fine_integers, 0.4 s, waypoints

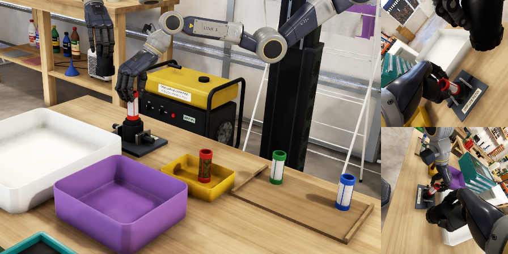R 457 -420 1051, 0 0 -100, 55 83 1, 41, tips 15 20 124, 21 76 126, 4 76 125, -12 68 122, -28 69 109. L 506 -280 952, -1 -1 -100, -87 49 0, 26, tips 14 -25 124, 22 -66 126, 4 -67 125, -13 -60 121, -28 -62 109. Base. Camera 1532 510 1429, -79 -45 -41, -51 86 5
45662,-42020,105141,9074,30061,76,4106,1538,1974,12441,2121,7567,12562,418,7592,12535,-1244,6794,12194,-2772,6942,10948,50619,-28045,95193,15839,-26995,68,2639,1416,-2524,12428,2210,-6583,12575,361,-6743,12547,-1255,-5977,12140,-2761,-6180,10912,0,0,0

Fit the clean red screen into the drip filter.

45606,-42001,105188,9074,30059,80,2621,1866,5577,11237,1963,5177,11963,447,6219,12153,-1245,6788,12196,-2768,6938,10951,50630,-28058,94260,15841,-27002,71,1182,1527,-4486,11884,2031,-5402,12178,396,-5989,12294,-1256,-5972,12142,-2755,-6177,10914,-30,41,1
